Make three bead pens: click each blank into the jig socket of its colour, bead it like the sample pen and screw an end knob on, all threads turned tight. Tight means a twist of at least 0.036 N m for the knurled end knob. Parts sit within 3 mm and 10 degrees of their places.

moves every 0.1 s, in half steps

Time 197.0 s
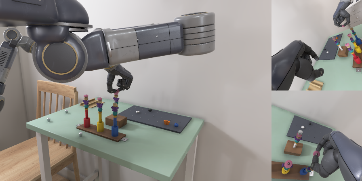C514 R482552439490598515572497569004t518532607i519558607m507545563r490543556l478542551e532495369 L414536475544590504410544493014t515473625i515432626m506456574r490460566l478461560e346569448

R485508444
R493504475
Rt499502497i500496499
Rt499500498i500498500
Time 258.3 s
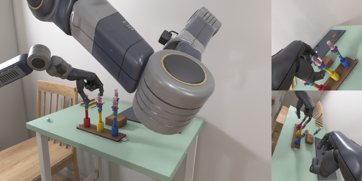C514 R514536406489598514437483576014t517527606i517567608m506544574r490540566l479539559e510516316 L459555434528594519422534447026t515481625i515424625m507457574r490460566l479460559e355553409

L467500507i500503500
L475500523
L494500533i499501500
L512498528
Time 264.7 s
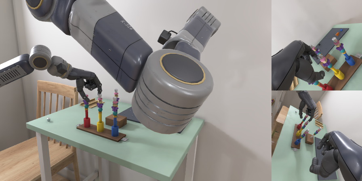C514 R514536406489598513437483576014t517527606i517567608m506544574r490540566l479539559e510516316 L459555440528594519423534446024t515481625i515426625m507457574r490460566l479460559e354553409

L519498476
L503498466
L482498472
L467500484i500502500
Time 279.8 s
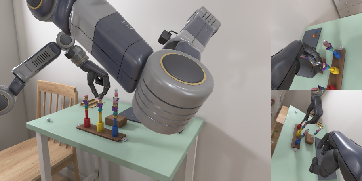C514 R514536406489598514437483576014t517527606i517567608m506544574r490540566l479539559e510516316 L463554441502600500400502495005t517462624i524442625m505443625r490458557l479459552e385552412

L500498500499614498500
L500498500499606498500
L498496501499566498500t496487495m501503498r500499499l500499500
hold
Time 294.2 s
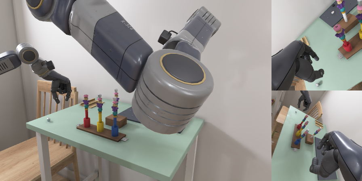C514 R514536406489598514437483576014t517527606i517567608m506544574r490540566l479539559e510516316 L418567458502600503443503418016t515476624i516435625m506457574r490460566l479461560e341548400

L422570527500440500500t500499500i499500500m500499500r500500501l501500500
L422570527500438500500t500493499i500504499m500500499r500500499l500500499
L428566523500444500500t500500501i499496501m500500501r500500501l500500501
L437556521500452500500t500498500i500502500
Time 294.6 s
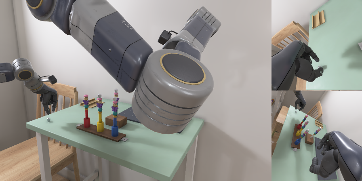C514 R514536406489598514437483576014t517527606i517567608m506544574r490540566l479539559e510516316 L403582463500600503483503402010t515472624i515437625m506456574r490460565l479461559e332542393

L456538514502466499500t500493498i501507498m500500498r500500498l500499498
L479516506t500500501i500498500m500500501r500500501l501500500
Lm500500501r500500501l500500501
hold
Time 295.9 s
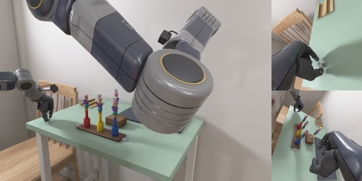C514 R514536406489598513437483576014t517527606i517567608m506544574r490540566l479539559e510516316 L399591466500600504493504400012t515472625i515435625m506456574r490460566l478461560e333542391

L498504499
Le496500507
hold
hold
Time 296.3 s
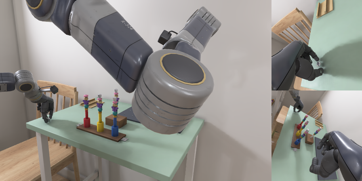C514 R514536406489598514437483576014t517527606i517567608m506544574r490540566l479539559e510516316 L399592466500600504493504400012t515472625i515435625m506456574r490460566l478461560e332542392

Lt500493500i500502501
Li500503501
Lt500493499i500504500
Lt500493500i500506500
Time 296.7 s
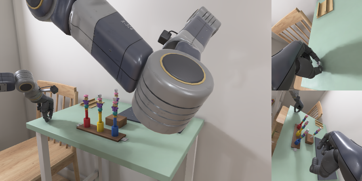C514 R514536406489598514437483576014t517527606i517567608m506544574r490540566l479539559e510516316 L399592466500600504493504400004t515466625i515437626m506456574r490460566l478461560e332542392

Li501506500
Lt500497499i500504499
Lt501492497i501508497m500500498r500500498l501500498
Lt501488495i502512495m500500497r500500497
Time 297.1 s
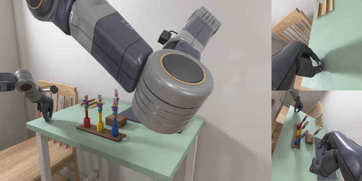C514 R514536406489598514437483576014t517527606i517567608m506544574r490540566l479539559e510516316 L399592466500600504493504400002t515465625i515439626m506456574r490460566l479461559e332542392

L499498498i502511496m500500497l501500497
L501480498t501486495i502512496m500500497r500500497
L505460497m500500497r500500497l501500497
L523446492t502487496m500500497r500500497
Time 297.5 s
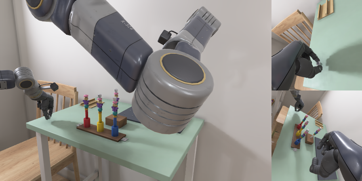C514 R514536406489598513437483576014t517527606i517567608m506544574r490540566l479539559e510516316 L399588466500600504493504400001t515464624i516440625m506456570r490460562l479461556e333542392

L544438486500502500500
L563428479500506500500m500500497r500500497l500500498
L574420476498506501500
L578418475498506501500t501487496m500500497r500499497l500500498
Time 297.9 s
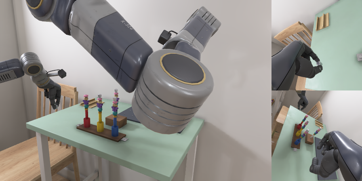C514 R514536406489598514437483576014t517527606i517567608m506544574r490540566l479539559e510516316 L412572462500600504491504401001t515464624i516440625m507456567r491460559l479461553e344549399

L578418473500506500500
L580422473500506500500m500500497r499499499l500499499
L582428472500506500500
L585440471498506501500m500499498r499499499
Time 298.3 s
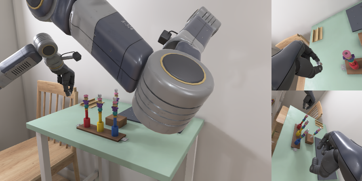C514 R514536406489598513437483576014t517527606i517567608m506544574r490540566l479539559e510516316 L428557457501600504487504401001t515464624i516440625m507456564r490459557l479460552e368554410

L587452470498506501500
L574468476500504500500r500498499l500499499
L553484482
L526494489499502498500
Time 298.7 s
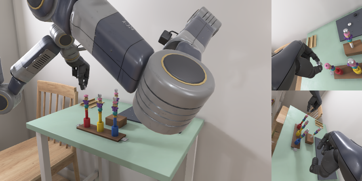C514 R514536406489598513437483576014t517527606i517567608m506544574r490540566l479539559e510516316 L447548451500600504483504401002t515464624i516440625m507455562r490457556l478459551e386552414

hold
hold
L496500501
hold
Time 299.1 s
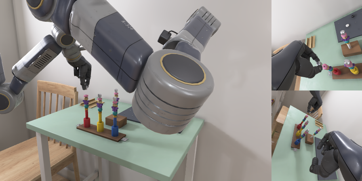C514 R514536406489598514437483576014t517527606i517567608m506544574r490540566l479539559e510516316 L448548450501600503483503402002t515464624i516440625m507455562r490457556l478459551e387551415

hold
hold
L498502501
hold
L496500499
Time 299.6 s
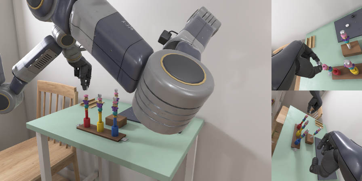C514 R514536406489598514437483576014t517527606i517567608m506544574r490540566l479539559e510516316 L448548450501600503483503402002t515464624i516440625m507455562r490457556l478459551e386552414

hold
hold
L497512497
L495524497
L495524497
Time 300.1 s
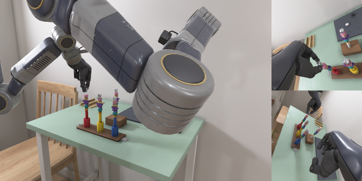C514 R514536406489598514437483576014t517527606i517567608m506544574r490540566l479539559e510516316 L448551450501600503483503402002t515464624i516440625m507455562r490457556l478459551e384552414

L496516499500506500500
L498508499500538500500
L496504501500574500500
L494502502500590500500
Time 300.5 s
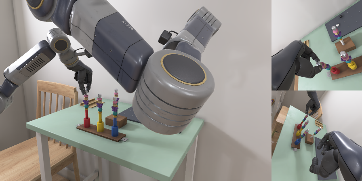C514 R514536406489598514437483576014t517527606i517567608m506544574r490540566l479539559e510516316 L447553450501600503464503407001t515464624i516440625m507455562r490457556l478459551e377553413

L494502502500594500500
L496504501500594500500
L496502501499594498500
L497502503499594498500
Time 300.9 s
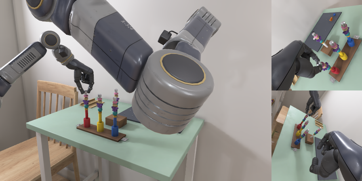C514 R514536406489598514437483576014t517527606i517567608m506544574r490540566l479539559e510516316 L447553450503600501409503459001t515464624i516440625m507455562r490457556l478459551e372554412

L497502503500588500500
L496496501500556500500
L496492501
L498492499
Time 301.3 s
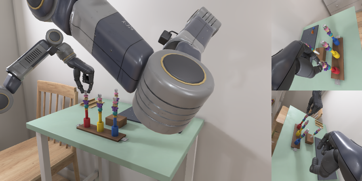C514 R514536406489598513437483576014t517527606i517567608m506544574r490540566l479539559e510516316 L447553451503600500400503500002t515464625i516440625m507455562r490457556l478459551e378553416

hold
hold
hold
L499498498t501490497i501509497
L501502498501498498500t500497499i500503499
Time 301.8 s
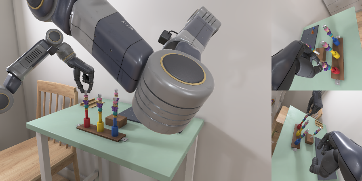C514 R514536406489598513437483576014t517527606i517567608m506544574r490540566l479539559e510516316 L447553451503600500400503500002t515464625i515440625m507455562r490457556l478459551e377553416

L497504497503478489500t500501500i500499500
L495504497506458478500t500502500i500497500
L493502496509448473500t501502500i500496500
L493502496509446473500t501503500i500495500
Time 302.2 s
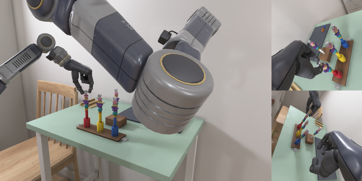C514 R514536406489598514437483576014t517527606i517567608m506544574r490540566l479539559e510516316 L448553450516599507405517474007t515468625i516437625m507455562r490457556l478459551e365554407

L493502496509446473500t501513499i500489500m500501505r500502504l500500503
L493502496508450475500t500513499m500501504r500501504l500501503e416482473
L489506490506470484500m500500506r500502507l501502506
L487510489502490493500m500500506
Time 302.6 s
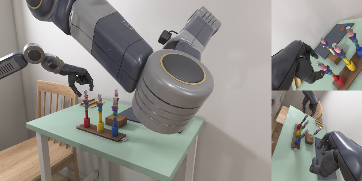C514 R514536406489598514437483576014t517527606i517567608m506544574r490540566l479539559e510516316 L447554450527594519422533447024t515480624i516427625m507456567r490459561l478460555e348550400

L488508495m500500506r500501505l500500503
Lm500501504r500500502l500500502
Lr500500502l500500502
L498500499m500500501
hold
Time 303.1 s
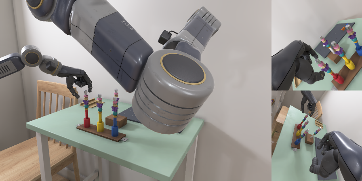C514 R514536406489598513437483576014t517527606i517567608m506544574r490540566l479539559e510516316 L446555449528594519423534446025t515481624i516426625m507457574r490460566l478461559e346550399

L493500496
L489500490
L490500480
L492500471
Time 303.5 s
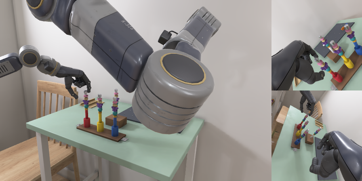C514 R514536406489598513437483576014t517527606i517567608m506544574r490540566l479539559e510516316 L445555448528594519423534446025t515481624i515425625m507456574r490460566l478461559e343549399

L482498472i500502500
L469498484
L466500505i499504499
L474500526
